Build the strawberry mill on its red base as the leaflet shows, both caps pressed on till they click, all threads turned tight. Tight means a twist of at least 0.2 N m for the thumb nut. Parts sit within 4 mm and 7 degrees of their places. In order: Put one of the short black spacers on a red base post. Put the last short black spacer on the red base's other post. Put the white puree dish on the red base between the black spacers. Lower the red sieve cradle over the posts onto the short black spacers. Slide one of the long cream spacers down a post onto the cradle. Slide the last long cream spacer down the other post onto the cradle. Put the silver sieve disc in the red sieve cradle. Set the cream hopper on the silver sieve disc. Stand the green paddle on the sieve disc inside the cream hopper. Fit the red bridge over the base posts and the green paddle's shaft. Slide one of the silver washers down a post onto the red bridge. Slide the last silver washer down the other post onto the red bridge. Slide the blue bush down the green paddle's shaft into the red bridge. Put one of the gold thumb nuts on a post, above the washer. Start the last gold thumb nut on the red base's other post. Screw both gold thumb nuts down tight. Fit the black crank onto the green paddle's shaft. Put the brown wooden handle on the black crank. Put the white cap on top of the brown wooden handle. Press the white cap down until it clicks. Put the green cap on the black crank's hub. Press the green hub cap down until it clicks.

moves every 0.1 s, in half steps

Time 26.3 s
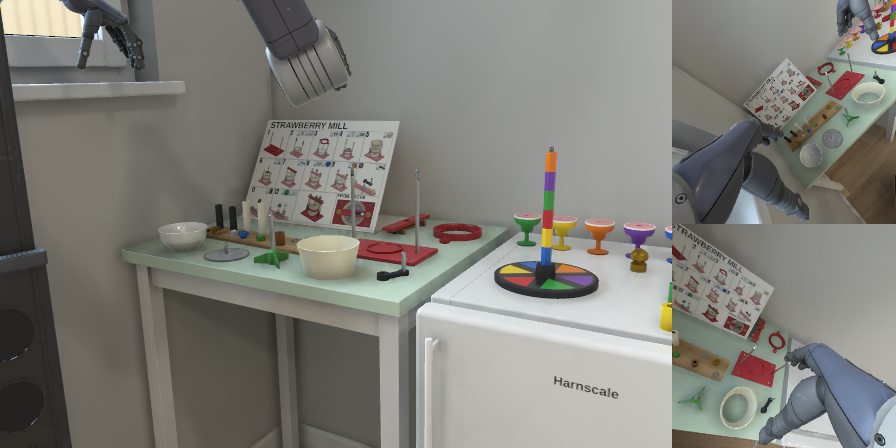C513 R487501542500600500572500569096t515488623i521606624m504606625r487607622l472604602e490494462 L391488558500600500428500431096t515512623i521394624m504394625r487393622l472396602e334487497

R500498496 L500498496
L500500496
L499504496
L497508497498498501500
L497516497496494501500e499500492
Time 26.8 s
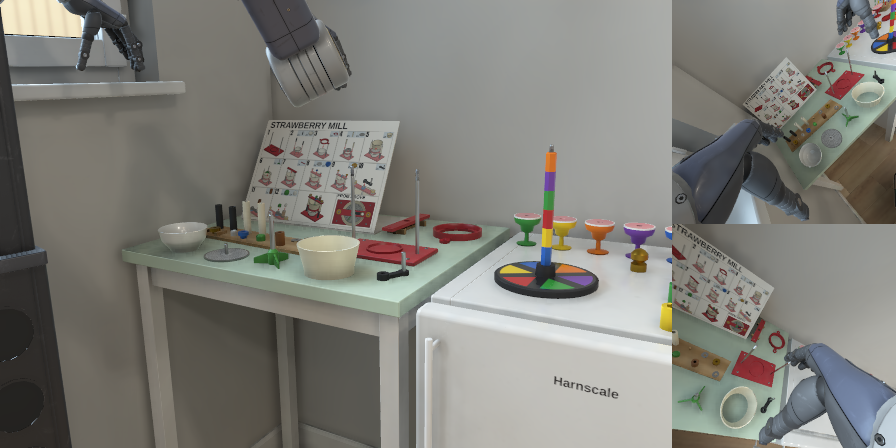C513 R488501542500600500572500569096t515488623i521606624m504606625r487607622l472604602e490494462 L390489558500600499428499430096t515512623i521394624m504394625r487393622l472396602e334488496

L496524495494492502500e499500485
L493530494494492502500e504500482
L493536494493492505500e505504479
L495542491493490505500e506504476
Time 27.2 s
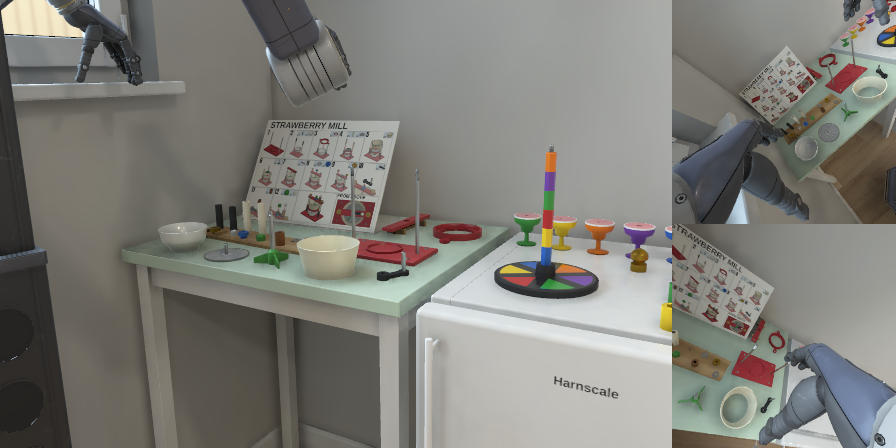C513 R487501542500600500572500569096t515488623i521606624m504606625r487607622l472604602e490494463 L389496557498600494433494426096t515512623i521394624m504394625r487393622l472396602e335488492

L495548487491490503500e509506471
L496552484491490503500e510506471
L498554482491490505500e512506468
L501558478491490505500e514506467
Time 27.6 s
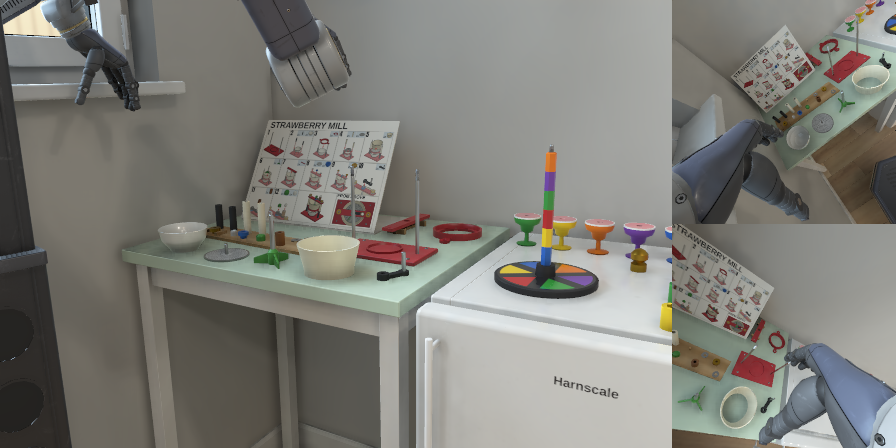C513 R488501542500600500572500569096t515488623i521606624m504606625r487607622l472604602e490494463 L388508554495599486439486422096t515512623i521394624m504394625r487393622l472396602e337490485

L506560475491492505500e516506468
L509560473492494507500e518508468
L515560471492494507500e519510470
L518558468493496505500e522508468
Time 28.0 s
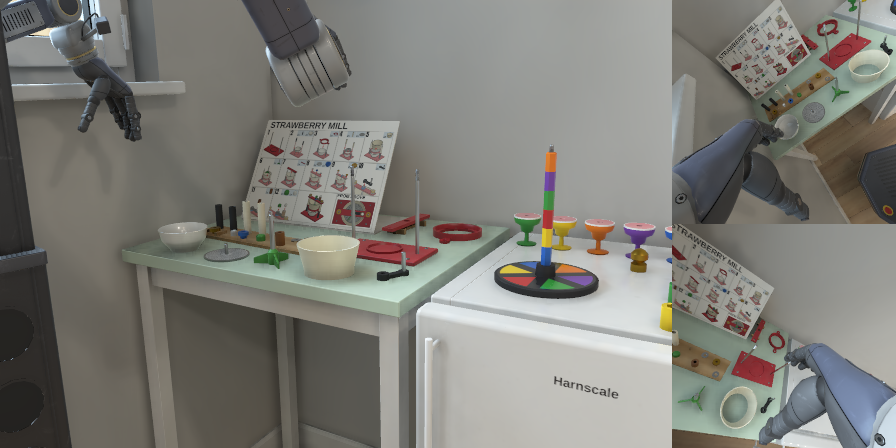C513 R488501542500600500572500569096t515488623i521606624m504606625r487607622l472604602e490494462 L390522549491597479445478420096t515512623i521394624m504394625r487393622l472396602e341492477

L524554466495498504500e524510468
L530550466497498503500e525510469
L537546467498500501500e526510473
L541540468500502500500e527510475
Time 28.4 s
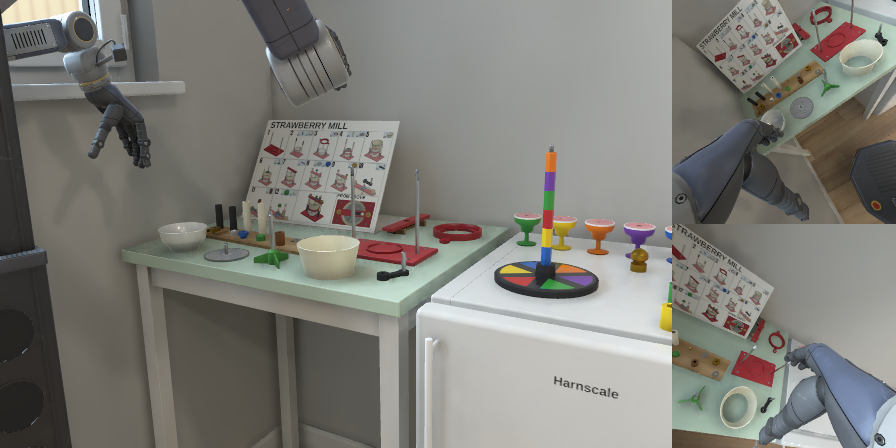C513 R488501542500600500572500569096t515488623i521606624m504606625r487607622l472604602e490494463 L397534542489596476446474420096t515512623i521394624m504394625r487393622l472396602e346494470

L545534471503504501500e526510478
L548528474504506500500e527510481
L550522475504506499500e528510483
R499500498 L551516477505506496500e527510486
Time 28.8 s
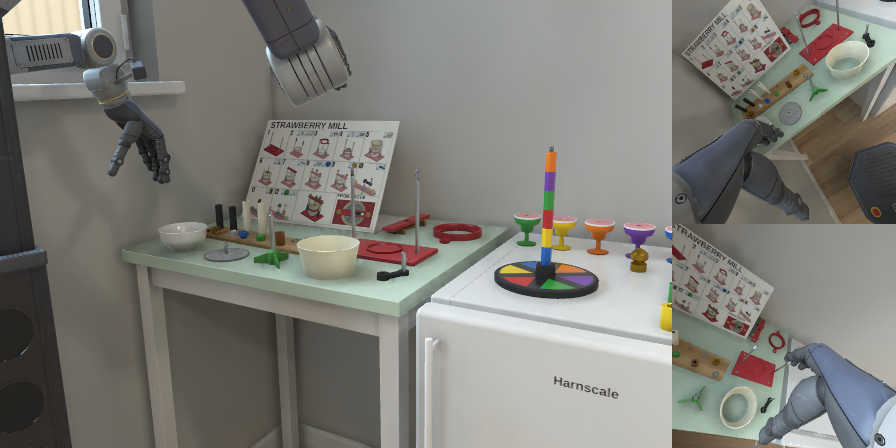C513 R488501542500600500572500569096t515488623i521606624m504606625r487607622l472604602e490494463 L407541536488597478443475421096t515512623i521394624m504394625r487393622l472396602e352496466

L551510481507506495500e525510487
L549506484508506497500e524510491
L546502487508506497500e523508492
L543500490509506495500e521508492
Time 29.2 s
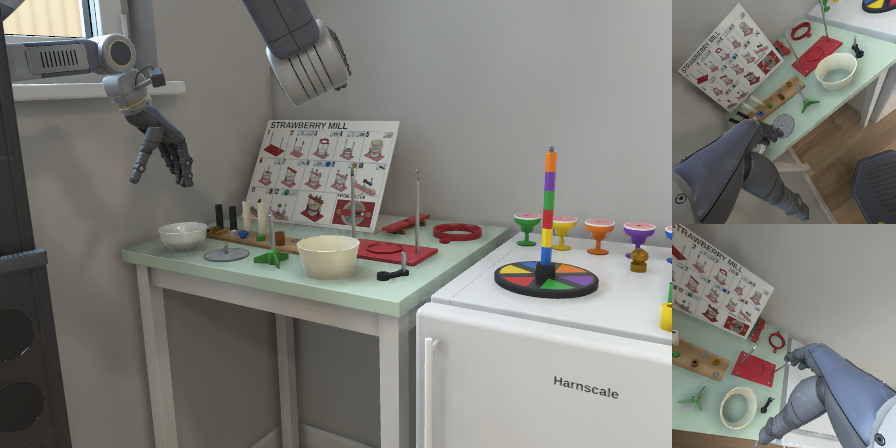C513 R487501542500600500572500569096t515488623i521606624m504606625r487607622l472604602e490494463 L418542534490598484439481423096t515512623i521394624m504394625r487393622l472396602e358498463

L540496492509506495500e517508494
L535494491507506495500e516506496
L530494493505504496500e513504500
L522496496506502498500e511504500
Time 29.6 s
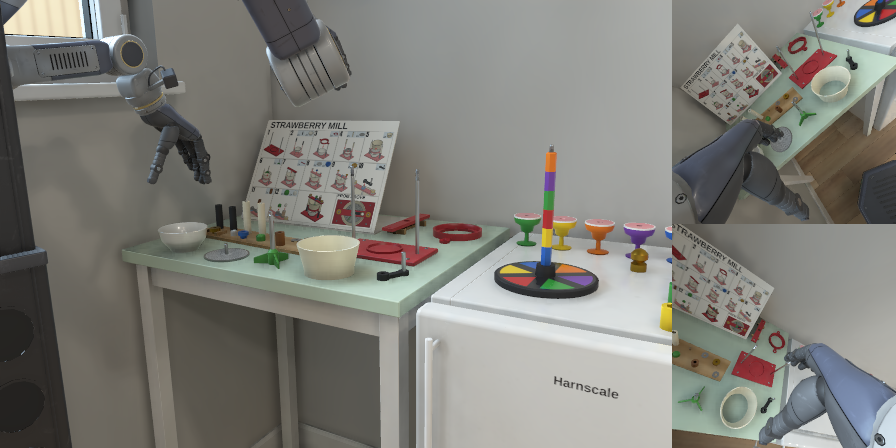C513 R488501542500600500572500569096t515488623i521606624m504606625r487607622l472604602e490494463 L426542533492599489436487425096t515512623i521394624m504394625r487393622l472396602e361499462

L516496496504502499500e508504499
L509496497502502499500e504504499
hold
hold
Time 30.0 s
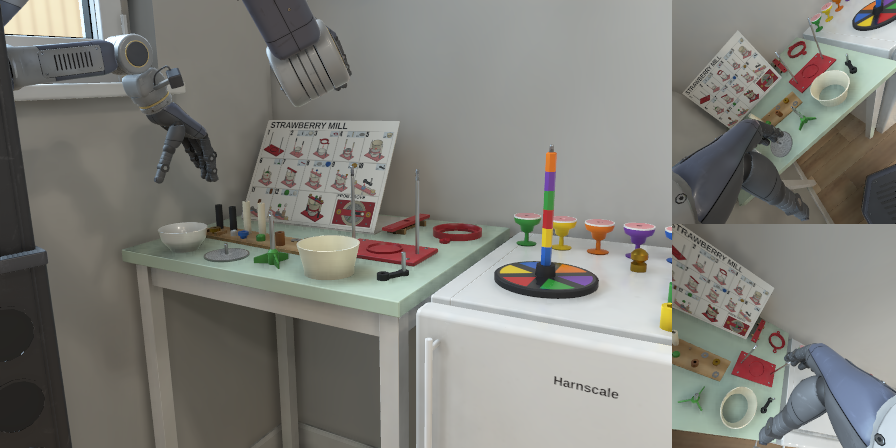C513 R488501542500600500572500569096t515488623i521606624m504606625r487607622l472604602e490494463 L429541533493599492435489425096t515512623i521394624m504394625r487393622l472396602e362500462

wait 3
L499498496
hold
hold
L499500496
L499504496
L498516494498500501500
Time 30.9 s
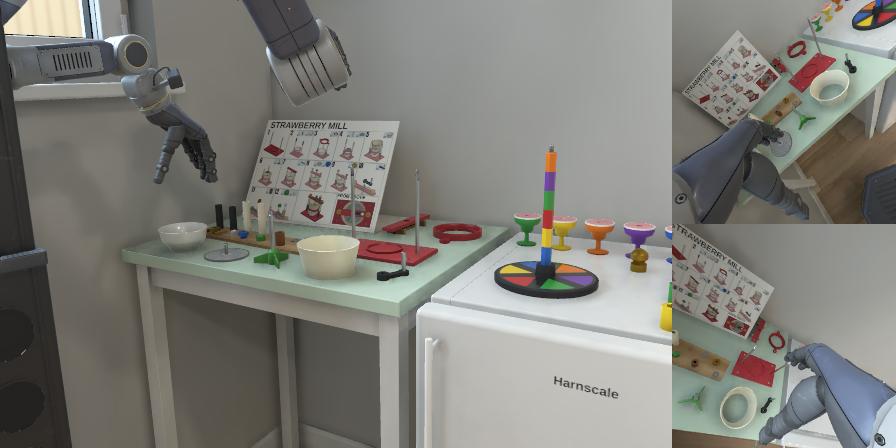C513 R488501542500600500572500569096t515488623i521606624m504606625r487607622l472604602e490494463 L429542532493599492435489425096t515512623i521394624m504394625r487393622l472396602e362499462

L494538489493500505500
L487560483491500510500
L481580477488500513500
L476598469484500514500
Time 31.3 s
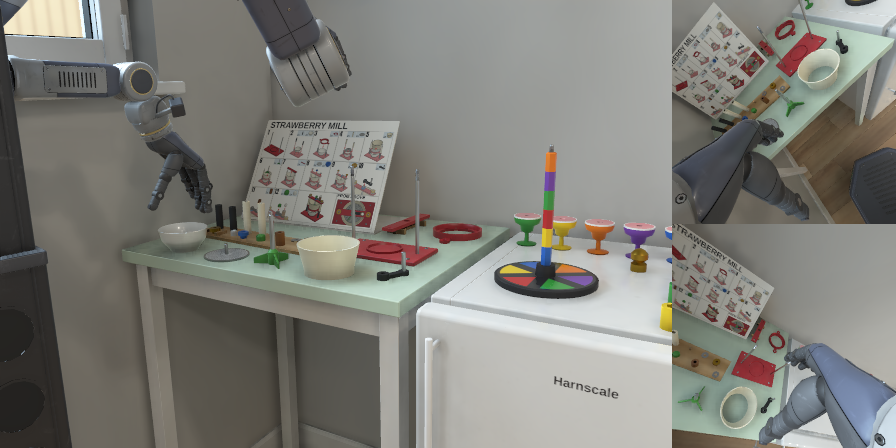C513 R488501542500600500572500569096t515488623i521606624m504606625r487607622l472604602e490494463 L426554529486598484436479426096t515512623i521394624m504394625r487393622l472396602e362499462

L468610461480500516500
L459616451479500518500
L449616442479500518500
L443612433479500518500
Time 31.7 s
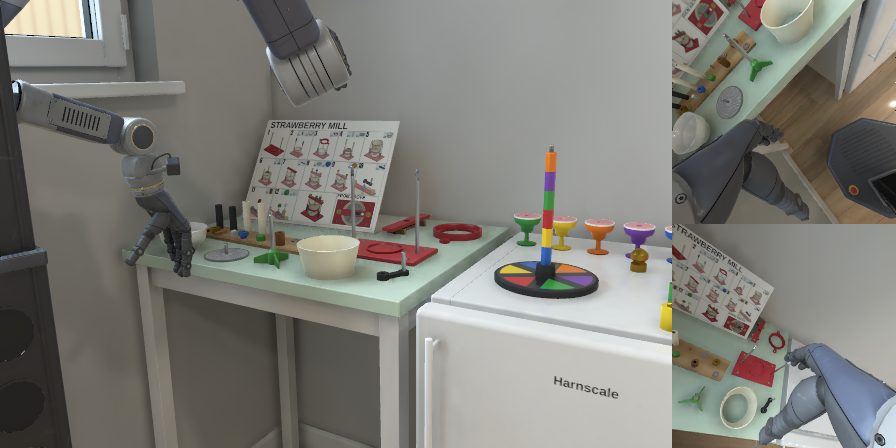C513 R488501542500600500572500569096t515488623i521606624m504606625r487607622l472604602e490494463 L415583516472590467441456432096t515512623i521394624m504394625r487393622l472396602e363500463

L439604429479500518500
L439592427479500518500
L440578430481500518500
L447562437486500514500
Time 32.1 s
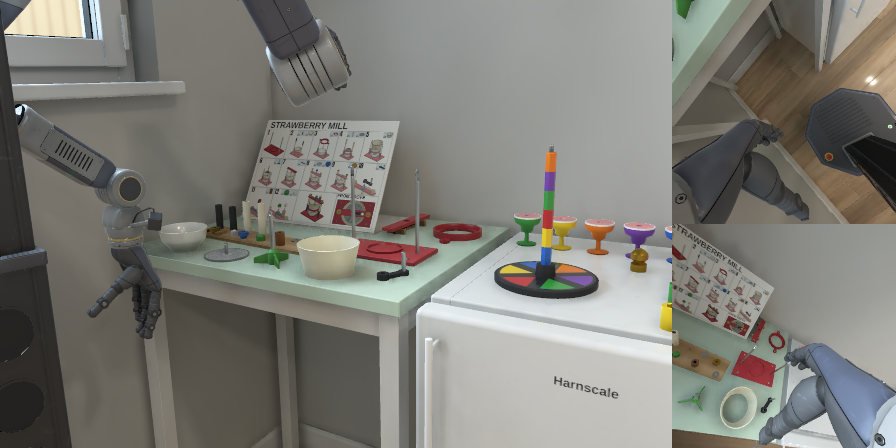C513 R488501542500600500572500569096t515488623i521606624m504606625r487607622l472604602e490494463 L401602500460579454448439440096t515512623i521394624m504394625r487393622l472396602e363501463

L457546448489500510500
L466530461492500507500
L482516479495500504500
L492504490
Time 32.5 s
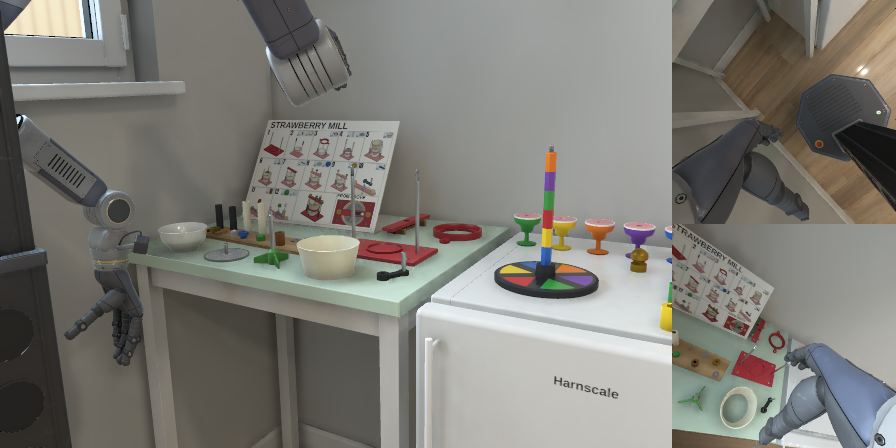C513 R488501542500600500572500569096t515488623i521606624m504606625r487607622l472604602e490494463 L395608493456574450451433444096t515512623i521394624m504394625r487393622l472396602e363501464

hold
hold
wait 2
B506502505
B515505514
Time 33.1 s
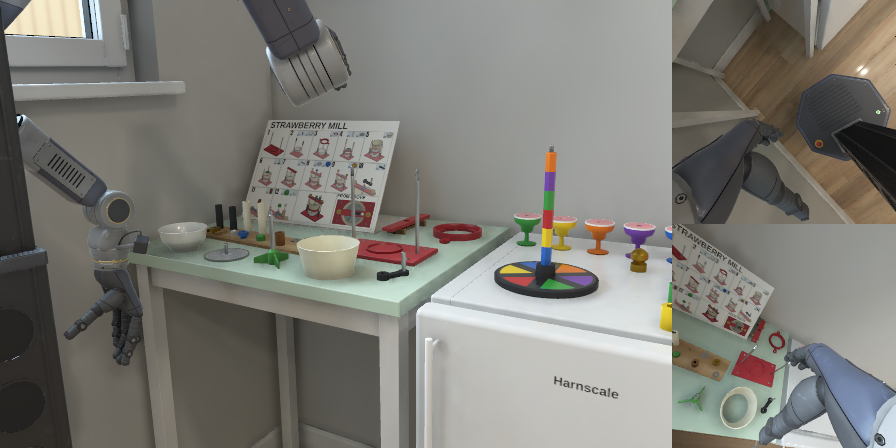C513 R487501542500600500572500570096t515488623i521606624m504606625r487607622l472604602e491494464 L395608494456574449451433444096t515512623i521394624m504394625r487393622l472396602e363501464

B526509523
B535513531
B543516539
B548518544
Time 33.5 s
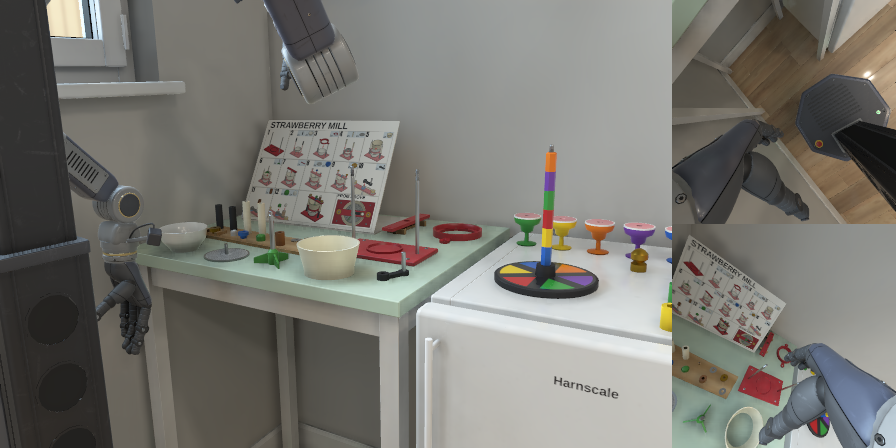C513 R485501563500600500565500576096t515488623i521606624m504606625r487607622l472604602e495494485 L397608506461575446457433439096t515512623i521394624m504394625r487393622l472396602e368501473

B551519547
B552520548
L497500496 B551520547
B547518543
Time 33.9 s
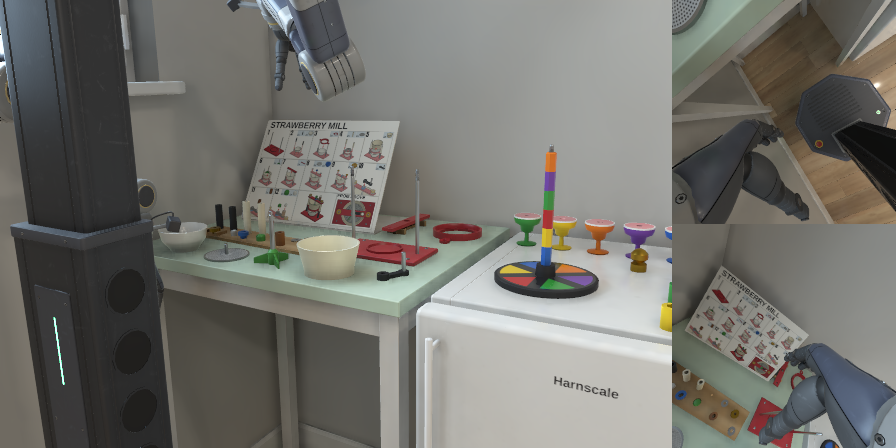C513 R476501596500600500553501585096t515488623i521606624m504606625r487607622l472604602e498494519 L398608526470574440466433434096t515512623i521394624m504394625r487393622l472396602e374501489

B542516539
B535513533
B527509525
B517506515
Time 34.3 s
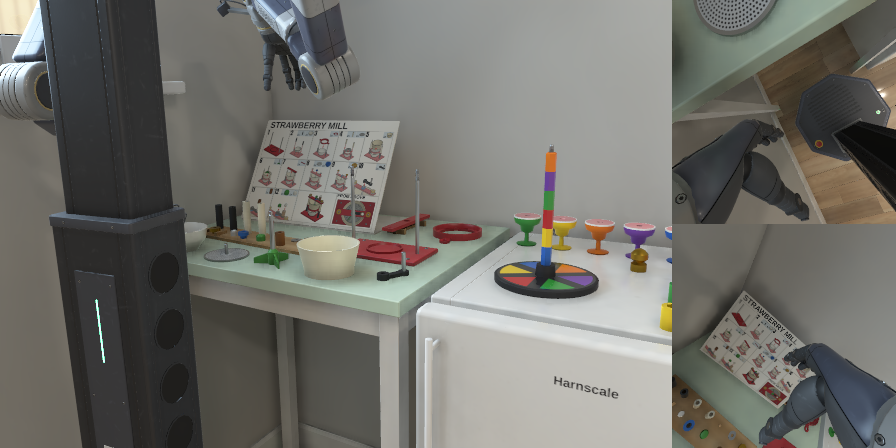C513 R467502618500600499544501590096t515488623i521606624m504606625r487607622l472604602e497494543 L397608540476574437473433431096t515512623i521394624m504394625r487393622l472396602e377501500

hold
hold
hold
hold
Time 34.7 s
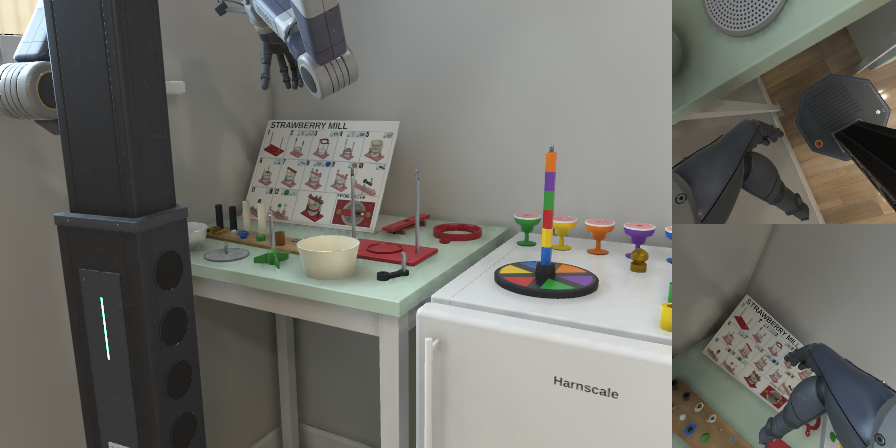C513 R466501618500600500543500590096t515488623i521606624m504606625r487607622l472604602e496494545 L396608540477574437474433430096t515512623i521394624m504394625r487393622l472396602e377501501

hold
R502502506
hold
hold
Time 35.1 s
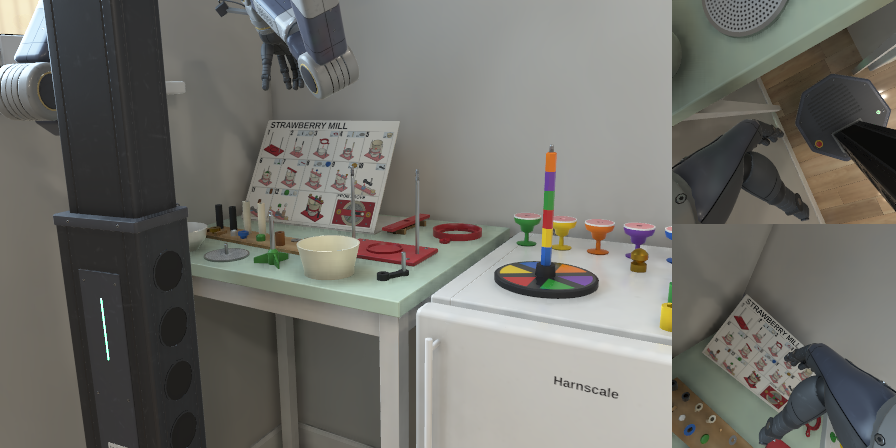C513 R466501619500600499543501590096t515488623i521606624m504606625r487607622l472604602e496494545 L396608541477574437474433431096t515512623i521394624m504394625r487393622l472396602e377501502

hold
hold
hold
R502506500 L500506500
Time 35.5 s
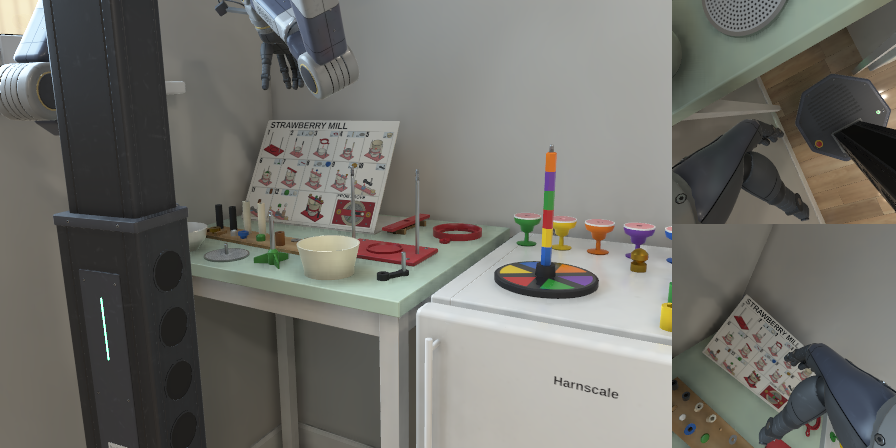C513 R466501618500600500543500590096t515488623i521606624m504606625r487607622l472604602e496494545 L396608540477574437474433430096t515512623i521394624m504394625r487393622l472396602e377501502

R502516500e500514500 L500514500e500516502
R500524498e500528502 L500524500e500528498
R500532496e500536502 L500534498e500538498
R500540496e500540500 L500542496e500542502
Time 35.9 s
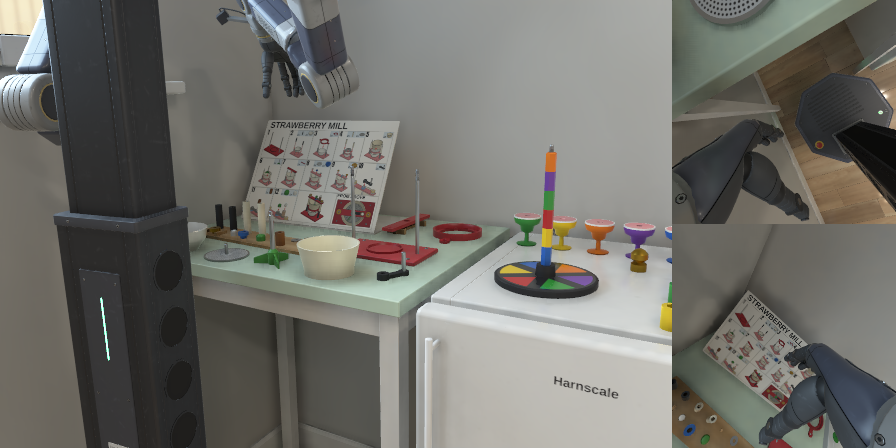C513 R466507619500600500543500590096t515488623i521606624m504606625r487607622l472604602e496500545 L396613541477574437474433430096t515512623i521394624m504394625r487393622l472396602e377506502

R500550496e500546494 L500550498e502546506
R500548496e500544496 L502548500e502544506
R500542498e500540500 L502542500e502542502
R500538498e500540502 L500540498e500540500
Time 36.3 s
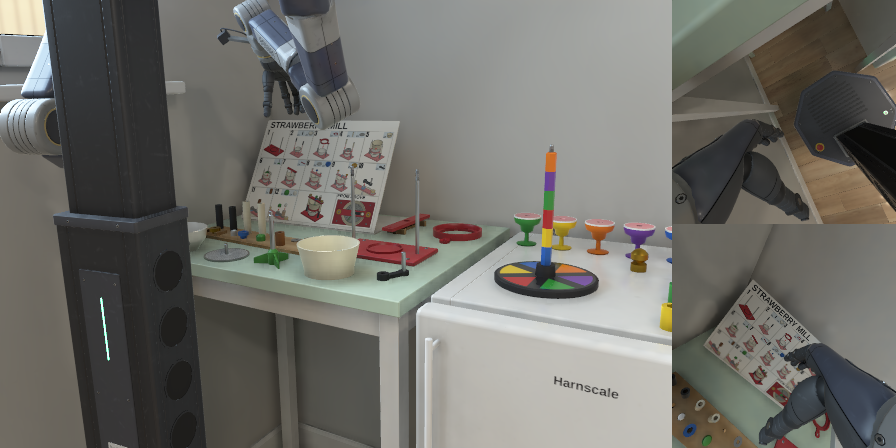C513 R466518618500600500543500590096t515488623i521606624m504606625r487607622l472604602e497509544 L396624541477574437474433431096t515512623i521394624m504394625r487393622l472396602e378516503

R500538498e500540500 L500540498e500540500
R500536498e500538502 L500536498e500538498
R500538496e500540500 L500538498e500540500
R500540496e500540500 L500540498e500540500
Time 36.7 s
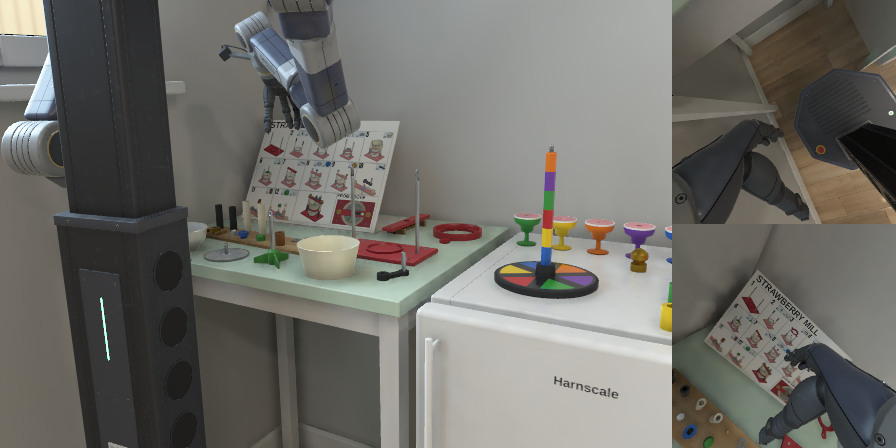C513 R466526619500600500543500590096t515488623i521606624m504606625r487607622l472604602e496518544 L396633541477574437474433431096t515512623i521394624m504394625r487393622l472396602e378525503

R500538498e500540500 L500538498e500540500
R502538498e500538502 L500538500e500540500
R500538498e500540500 L500540498e500540500
R500538498e500540500 L500540498e500540500
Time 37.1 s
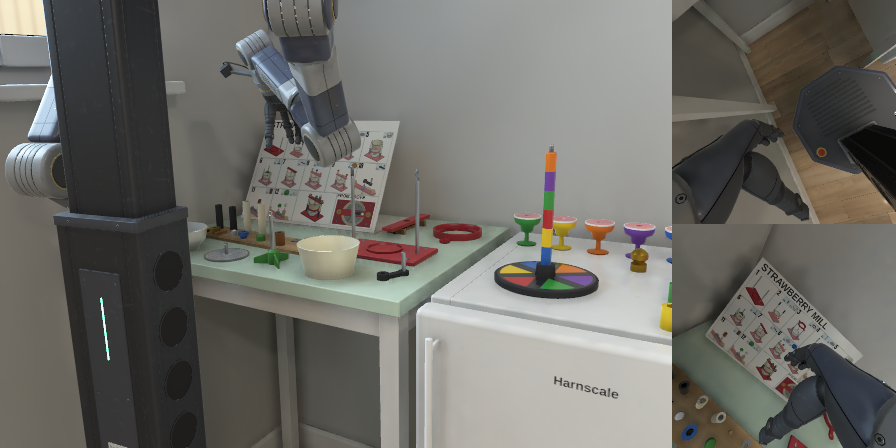C513 R466536619500600500543500590096t515488623i521606624m504606625r487607622l472604602e497527544 L396642541477574437474433430096t515512623i521394624m504394625r487393622l472396602e378534503

R500538498e500540500 L500538498e500540500
R500536496e500538502 L500536498e500540500
R500536496e500538502 L500538498e500540500
R500538498e500540500 L500540498e500540500
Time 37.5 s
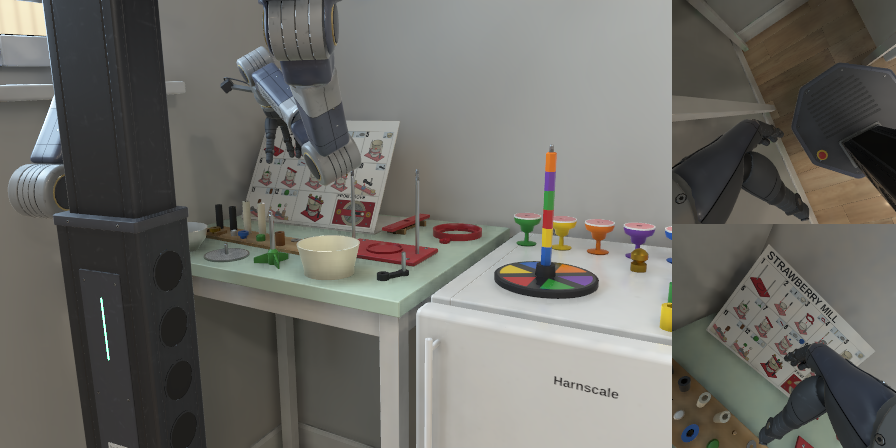C513 R466544618500600500543500590096t515488623i521606624m504606625r487607622l472604602e496536544 L396651541477574437474433431096t515512623i521394624m504394625r487393622l472396602e377543502

R500538498e500540500 L500540500e500540500
R500536498e500538502 L500536500e500540500
R500530498e500536504 L500530498e498536496
R502522498e500528506 L500520498e498530494
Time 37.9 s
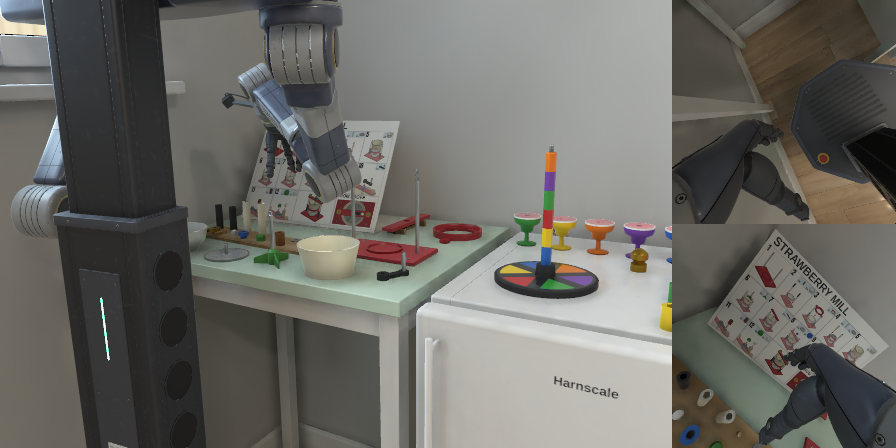C513 R466552619500600500543500590096t515488623i521606624m504606625r487607622l472604602e496545545 L396659541477574437474433430096t515512623i521394624m504394625r487393622l472396602e377551502

R500510496e500516504 L502510498e498516498
hold
hold
hold
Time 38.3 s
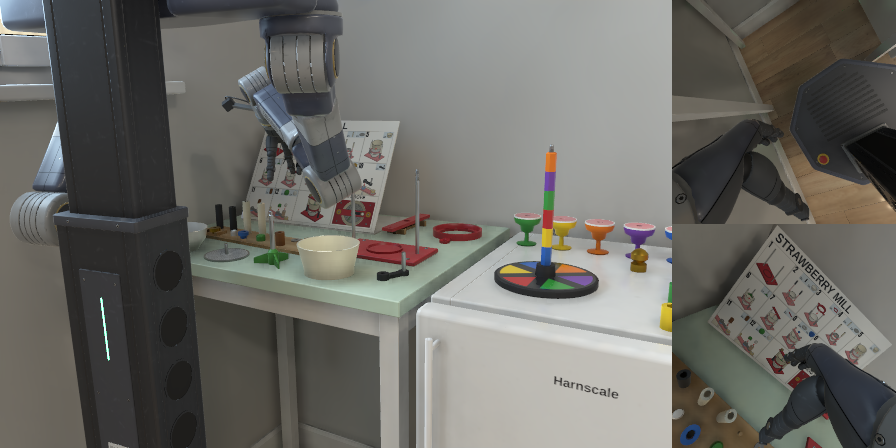C513 R466554618500600500543500590096t515488623i521606624m504606625r487607622l472604602e496547545 L397660541477574437474433430096t515512623i521394624m504394625r487393622l472396602e377553502

hold
E490501
E466502
E432503
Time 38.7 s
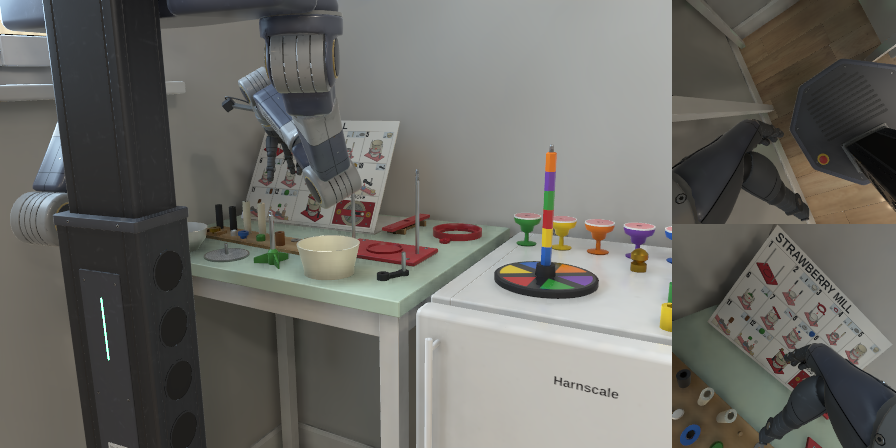C513 R466554618500600500543500590096t515488623i521606624m504606625r487607622l472604602e496547545 L397660541477574437474433430096t515512623i521394624m504394625r487393622l472396602e377553502

E401505
E382506
E379507
E394506
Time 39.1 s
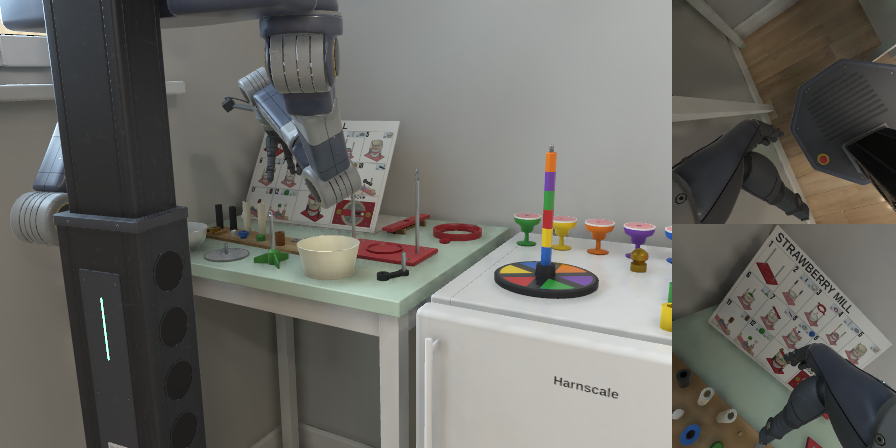C513 R466554618500600500543500590096t515488623i521606624m504606625r487607622l472604602e496547545 L397660541477574437474433430096t515512623i521394624m504394625r487393622l472396602e377553502

E423504
L499500498
hold
hold
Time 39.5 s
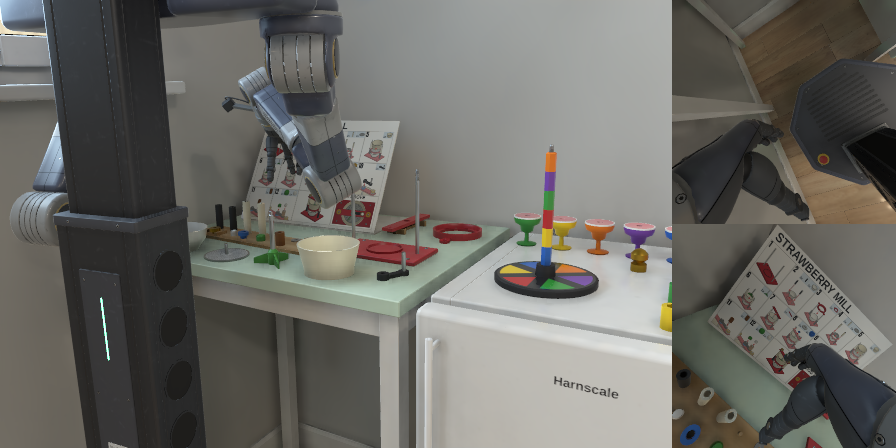C513 R466554618500600500543500590096t515488623i521606624m504606625r487607622l472604602e496547545 L396660541477574437474433430096t515512623i521394624m504394625r487393622l472396602e377553502

hold
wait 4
Ri501500500r500494501l500499500
Ri502500500m501500500r500467498l502482507
Rm502500500r502439474l505451500
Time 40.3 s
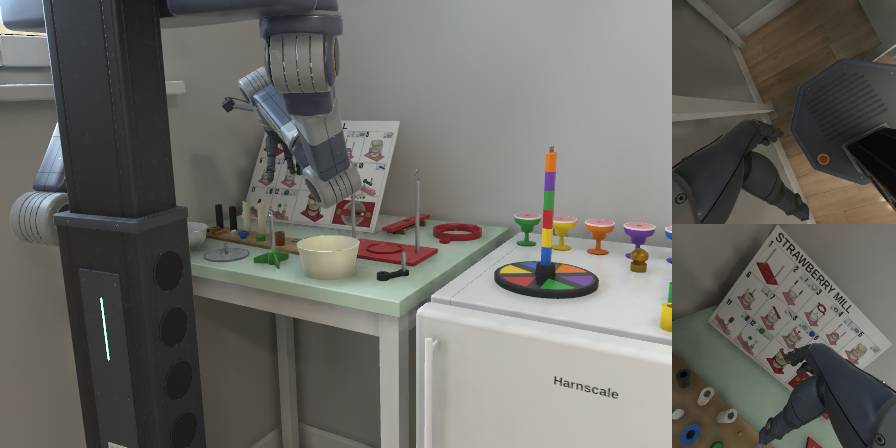C513 R466554618500600500543500590096t515488623i522605624m505606625r487584622l473593607e496547545 L396660541477574437474433430096t515512623i521394624m504394625r487393622l472396602e377553502

Ri502500500m502500500r502445453l507438474
Rr504471452l505457454
Rr502493474l503486462
Rr500499492l501500481
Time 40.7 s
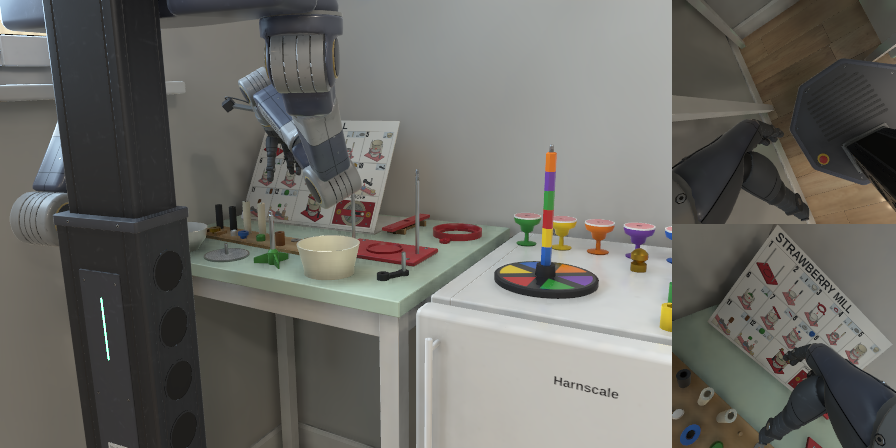C513 R466554618500600500543500590096t515488623i524605624m506606625r490540571l478539565e496547545 L396660541477574437474433430096t515512623i521394624m504394625r487393622l472396602e377553502

Rr500500495l501501493
R494490500t500507501i500490501m500492500r500501495
R480470506500498500500t500512501i500485501m500488500
R457466514500494500500t500512501i500487500m500488500
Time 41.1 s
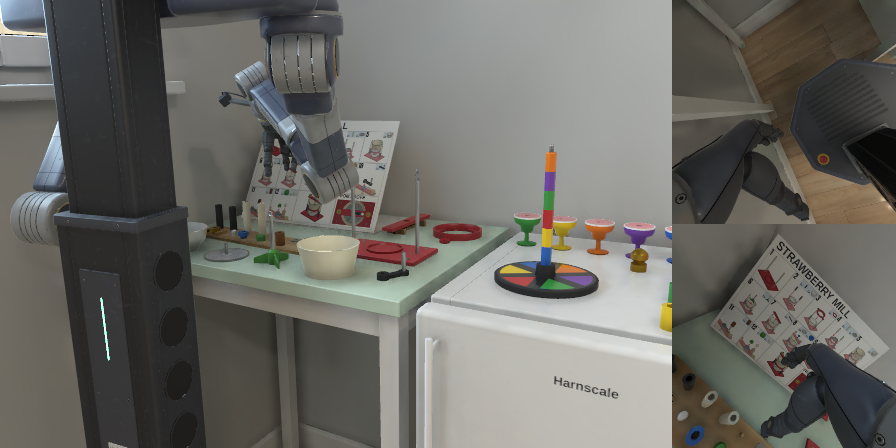C513 R463550620500600500542500591083t515497624i524593626m506597625r490540566l479539560e495545548 L396660541477574437474433430096t515512623i521394624m504394625r487393622l472396602e377553502

R431490521500492500500t500513500i500489500m500488500
R414514526500492500500t500512500i500488500m500488500
R409528528500494500500t500513500i500488500m500488500
R412534528501494501500t500512500i500488500m500488500
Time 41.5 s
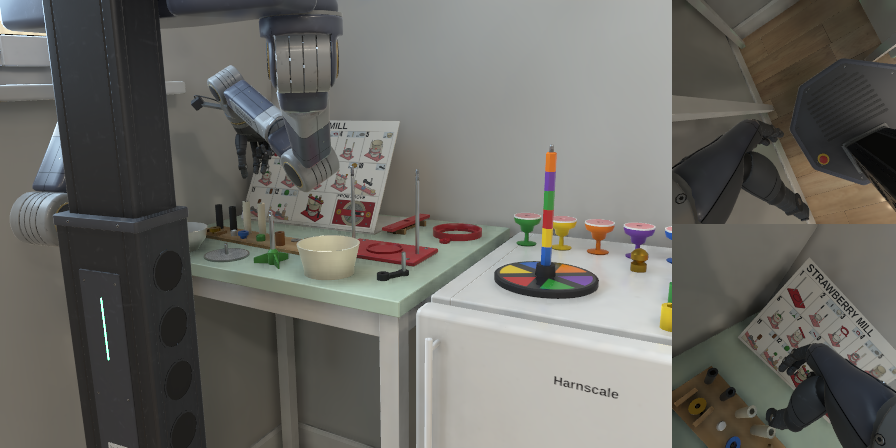C513 R447553625500600499538501593057t515510624i524580625m506584625r490540566l479539560e486539553 L396660541477574437474433430096t515512623i521394624m504394625r487393622l472396602e377553502

R415538525501494501500t500511500i500495500m500488500
R419538523501494501500t500509500i500495500m500495500
R425538523503494500500t500502500i500496500m500495500
R439536518503494500500t500503500
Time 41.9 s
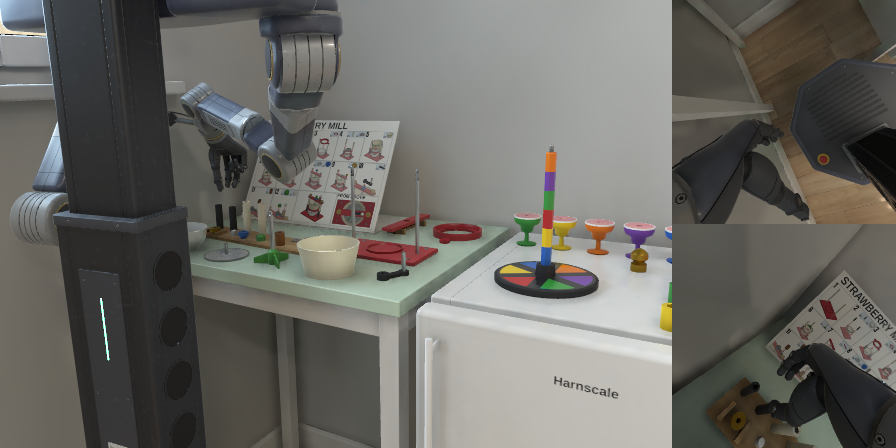C513 R428561631500600499533501594037t515521624i524572625m506574625r490540566l479539560e475535555 L396660541477574437474433430096t515512623i521394624m504394625r487393622l472396602e377553502

R460530511501496501500t500505499i499497499m500495499r500500499l500500499
R480524506t500502500i500499500m500499500r499500500l500499500
R493518501
R500512497i500501500
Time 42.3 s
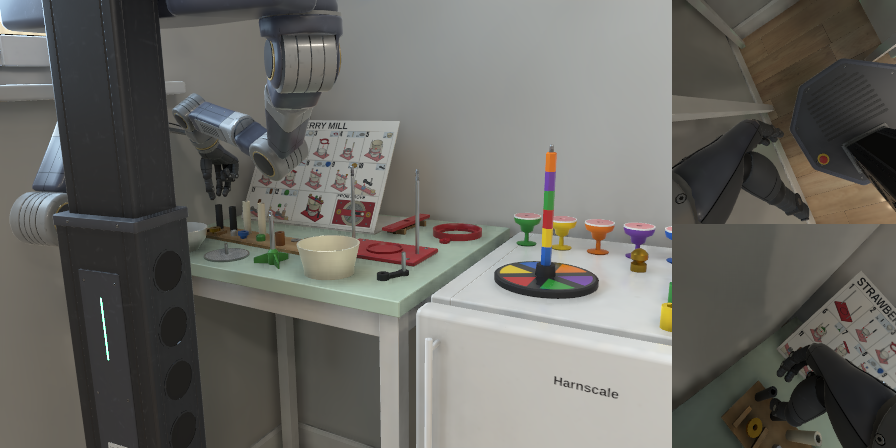C513 R422568633500600500532500595033t515523624i524570625m506571625r490540566l479539560e470533555 L396660541477574437474433430096t515512623i521394624m504394625r487393622l472396602e377553502

R503506497
Rr501500500l500501500
R501500499
hold
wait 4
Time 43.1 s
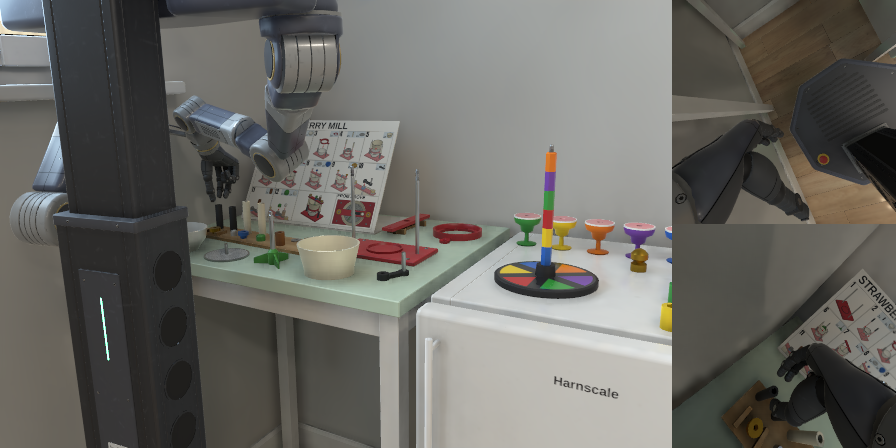C513 R422568633500600500532500595033t515523624i523571625m506571625r490540566l478539560e471534555 L396660541477574437474433430096t515512623i521394624m504394625r487393622l472396602e377553502

R501496496
R503496494
hold
hold
hold
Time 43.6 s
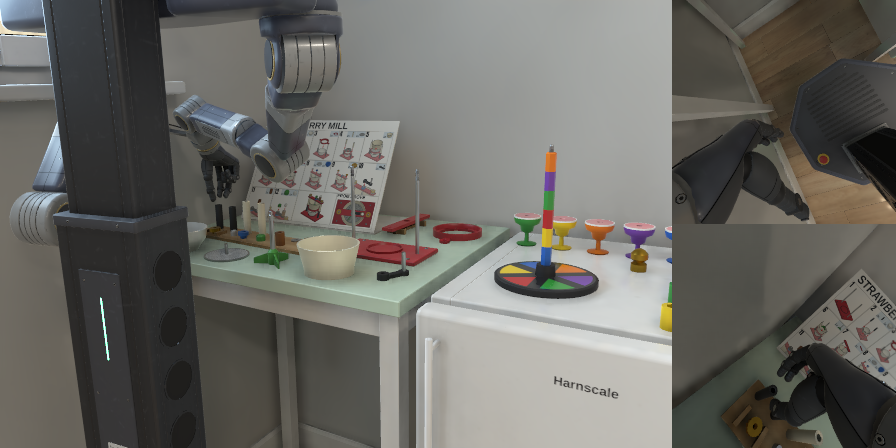C513 R423568633500600500532500595033t515523624i523571625m506571625r490540566l478539560e471534555 L396660541477574437474433430096t515512623i521394624m504394625r487393622l472396602e377553502

R500512497
R500526497
R500532497
R503530497
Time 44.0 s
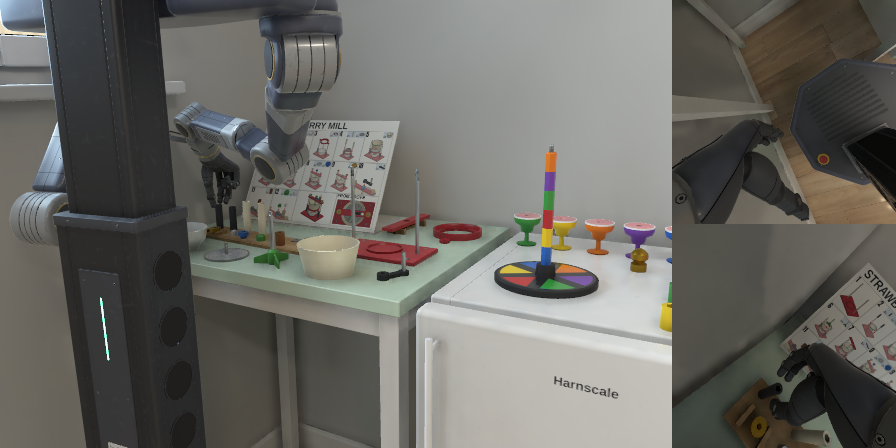C513 R423572633500600500532500595033t515523624i523571625m506571625r490540566l478539560e471536554 L396660541477574437474433430096t515512623i521394624m504394625r487393622l472396602e377553502

R503528497
R501526499
R500514497500498500500
hold
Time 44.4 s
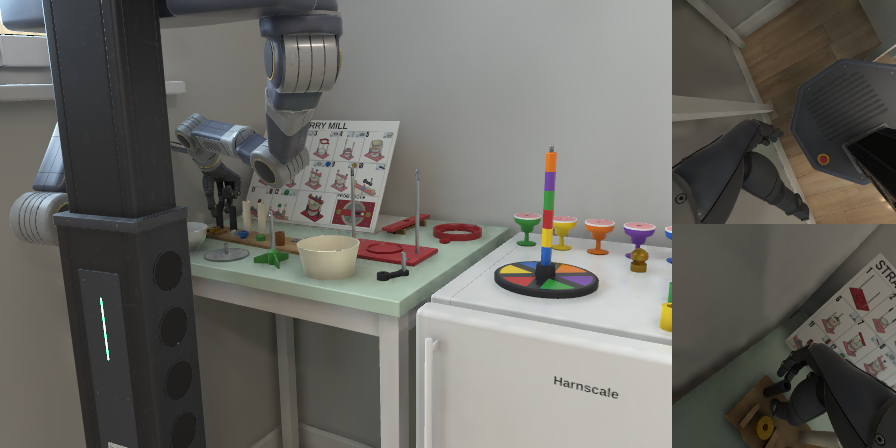C513 R423578633500600500531500595033t515523624i523571625m506571625r490540566l478539560e471537553 L396660541477574437474433430096t515512623i521394624m504394625r487393622l472396602e377553502

hold
Rt500505500i500497500m500496500
Rm500495500
Rt500505500i500497501m500495500
